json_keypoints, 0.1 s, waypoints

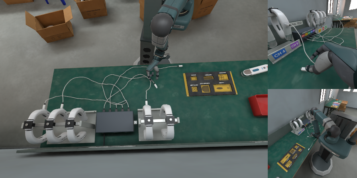R -9 -380 56, 37 -64 -67, -87 -50 0, 15, tips 15 25 124, 15 68 125, 7 44 74. Base. Camera -46 -799 989, -9 32 -94, 98 19 -3
{"arm": {"points": [-52.7, -302.4, 136.9, 6.8, -371.0, 56.5, -23.8, -388.5, 56.5], "thumb": [14.8, 25.5, 124.1], "index": [15.4, 67.8, 125.0], "middle": [6.5, 43.6, 74.0]}, "base": [0.0, 0.0, 0.000]}

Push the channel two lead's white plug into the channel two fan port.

{"arm": {"points": [-50.8, -305.6, 116.4, 9.1, -373.8, 35.9, -21.5, -391.5, 35.9], "thumb": [14.9, 25.4, 124.1], "index": [15.3, 68.0, 125.0], "middle": [5.7, 43.5, 74.2]}, "base": [-0.1, 0.0, 0.001]}
